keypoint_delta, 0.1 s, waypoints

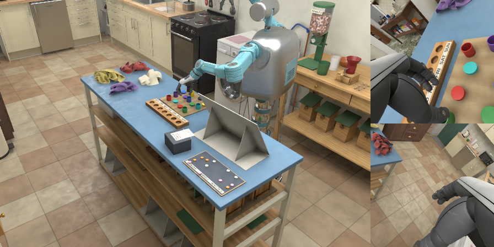R 321 603 2525, 0 100 0, -79 0 61, 96, tips 15 -12 123, 21 106 124, 4 106 125. L -3 966 1846, 0 100 0, 100 0 -3, 43, tips 15 -18 124, 24 -76 125, 6 -75 125. Base. Camera 1090, 0 55 84, 100 0 0

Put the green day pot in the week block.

R500501500500499500500499501 L500521485504500500495499502t500501500i500500500m500499500 B500500500
